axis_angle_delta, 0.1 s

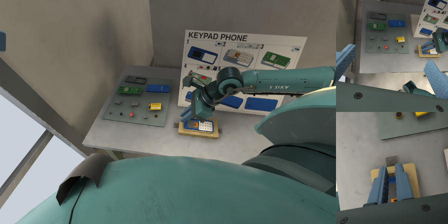R 351 -216 60, 26 43 -86, 86 -52 0, 13. L 350 115 419, 50 -54 -68, -71 -70 3, 110. Base. Head -25 52. Camera 97 -32 486, 56 -26 -79, -42 -91 0

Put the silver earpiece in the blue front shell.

right position: -0.7 -0.5 -1.1; rotation: -0.04 0.02 -1.00 1.7; gripper: 1.1
left position: 0.0 0.0 0.0
base: 0.0 0.0 0.0
